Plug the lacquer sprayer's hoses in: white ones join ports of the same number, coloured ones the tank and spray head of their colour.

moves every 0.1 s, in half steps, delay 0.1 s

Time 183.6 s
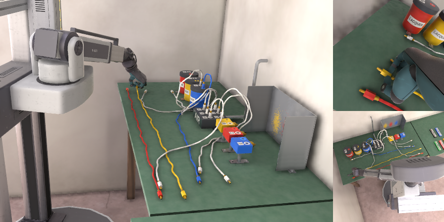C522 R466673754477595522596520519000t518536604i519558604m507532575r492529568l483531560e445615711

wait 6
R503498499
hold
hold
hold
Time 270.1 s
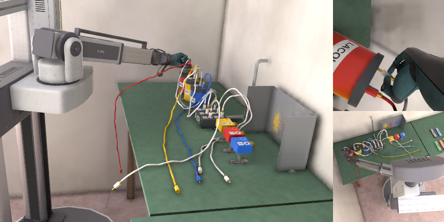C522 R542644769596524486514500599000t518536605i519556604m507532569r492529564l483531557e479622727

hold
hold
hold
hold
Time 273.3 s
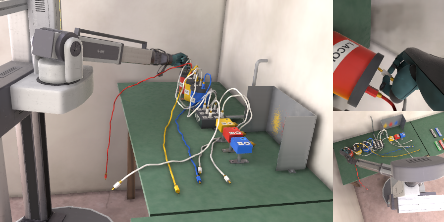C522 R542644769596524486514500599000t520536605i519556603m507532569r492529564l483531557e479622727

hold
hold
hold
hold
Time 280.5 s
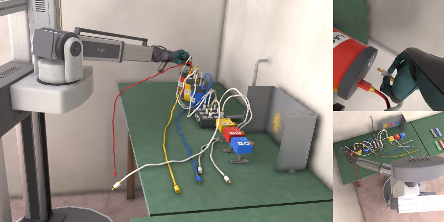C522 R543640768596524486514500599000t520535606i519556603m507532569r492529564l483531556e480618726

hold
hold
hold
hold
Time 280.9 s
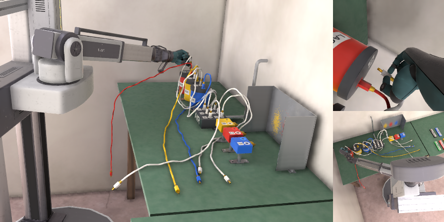C522 R543640768596524486514500599000t520535606i519556603m507532569r492529564l483531556e480618726

R496512498
R495524497
R496522498
R498514499t499508496
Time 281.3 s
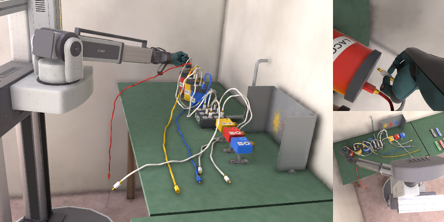C522 R542644768596524486514500599000t519535606i519556603m507532569r492529564l483531556e479621726

R500508500
R501506498
R502506501
R500506504
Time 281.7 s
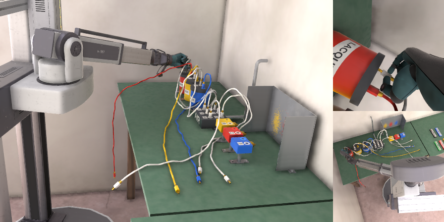C522 R542645769596524486514500599000t519535606i519556603m507532569r492529564l483531556e479622726

hold
Rt501510494i502491493
Rt502512493i503489492
Rt502513492i502488491
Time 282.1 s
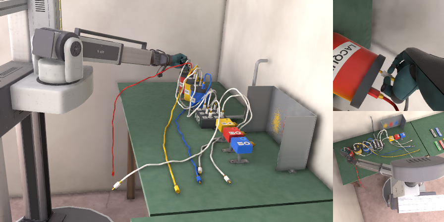C522 R541646769596524486514500599000t518535606i520556603m507532569r492529564l483531556e479623727

Rt503515491i503487490
Rt503517490i504486489
Rt503518489i504485488
Ri504485488
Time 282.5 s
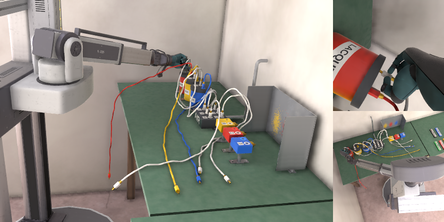C522 R541646769596524486514500599000t518535606i519556603m507532569r492529564l483531556e479623727

hold
hold
hold
hold
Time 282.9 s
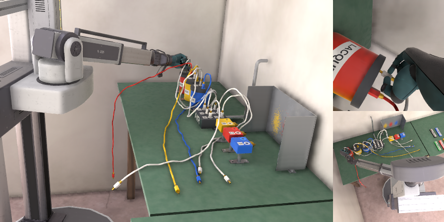C522 R541646769596524486514500599000t518535606i519556603m507532569r492529564l483531556e479623727

hold
hold
hold
hold
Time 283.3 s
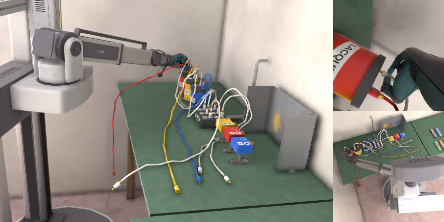C522 R541646769596524486514500599000t518535606i519556603m507532569r492529564l483531556e479623727

hold
hold
hold
hold
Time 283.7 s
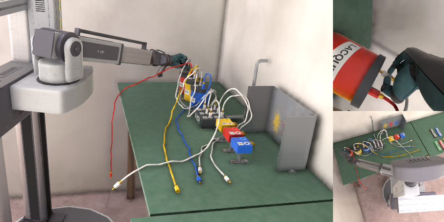C522 R541646769596524486514500599000t518535606i519556603m507532569r492529564l483531556e479623727

hold
hold
hold
hold
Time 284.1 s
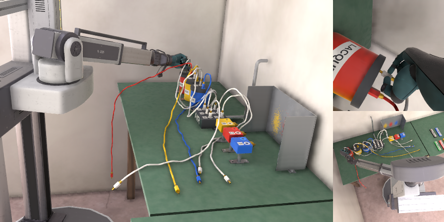C522 R541646769596524486514500599000t518535606i519556603m507532569r492529564l483531556e479623727

hold
hold
hold
hold
R502502501t504522485i504483486m500500501l501500501
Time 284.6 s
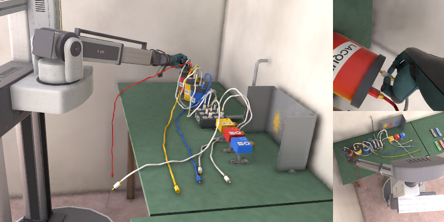C522 R541646769596524486514500599000t518535606i519556603m507532569r492529564l483531556e479623727

R502504501t506531474i507476476m500500502l501500502
R503508499t506533470i508474472m500500501l501500501
R504514497t506533469i508474471
R504516496t506533469
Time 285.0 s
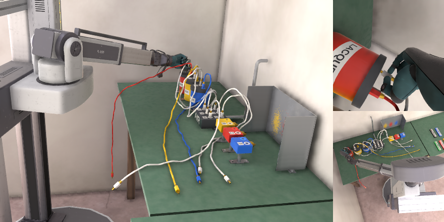C522 R542647769596524486514500599000t518536606i519556603m507532570r492529564l483530557e480624727

R504516496t506532470
R504518496i508473470
R504520497
R504522497
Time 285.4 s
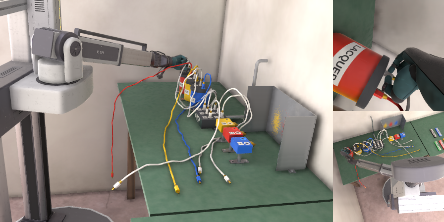C522 R542648768596524486514500599000t516538605i519558603m507532570r492529564l483530557e480625726

R504524497
hold
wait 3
R504508497t508529473i508472473m500500499
R502498496t507526478i507474478r500500498l500501499
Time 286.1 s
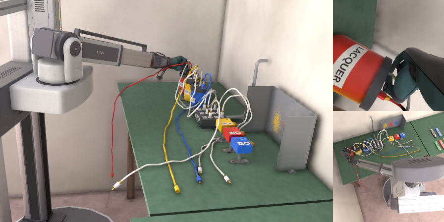C522 R542649768596524486514500599000t515539604i519558603m507532570r492529564l483530557e480626726

R502488496t506522482i506477482m500499498r500500497l500501498
R504478497t505518486i505480486m500499498r500499497l500500498
R506470496t503514489i503484490m500499498r500499497
R508466497t501511492i502489493l501500499
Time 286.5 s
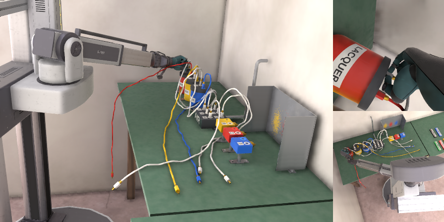C522 R542648769596524486514500599000t518537605i519557603m507531568r493528562l483531554e479624726

R507472495t499507495i501492496r499500500l501500500
Rt498507495i500494497m500501501l501500501
Rt500505496r499501501l501500502
Rt500503498i501496498m500501503r500501501l501500503
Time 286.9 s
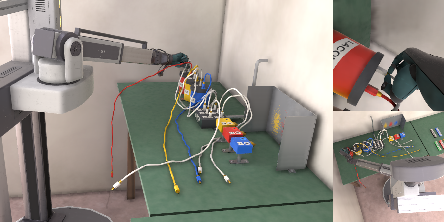C522 R542644769596524486514500599000t518538604i519555603m507532568r492528562l483531554e480621726

Rm500501503r500501502l501500504
Rm500501505r500501503l501500505
Rm500501507r499501505l500500507
Rm500501508r499501505l500501507
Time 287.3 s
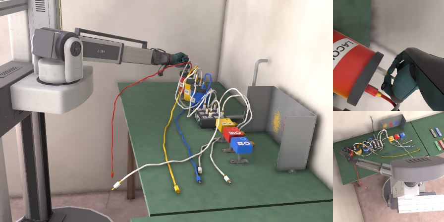C522 R542644769596524486514500599000t519538604i520555603m507533574r492529567l483530559e480621726

R504500496m500501507r499501505l500501506
R504504496l500501505
R507506495m500501503r500500502
R508508493
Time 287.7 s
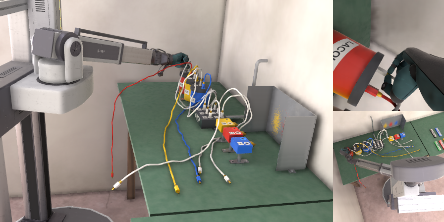C522 R542644769596524486514500599000t518538603i520555603m507534581r491530573l482531565e480622726

R509512491
R509514491
hold
hold
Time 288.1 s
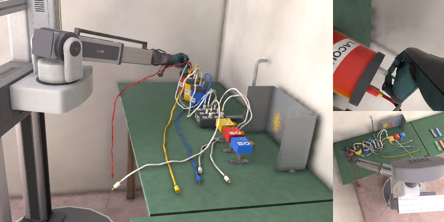C522 R542645768596524487514499599000t517539603i519556602m507534582r492530574l482531566e480622726

R504506496t501502499i501496499m499500501l501500502
R502500496500500500500t501497502i500502501m499501503r500501502l500501502
R502500496t500492501i499508502r500501503l500501502
R497500496t499490501i498510502m500501503r500501503l500501502
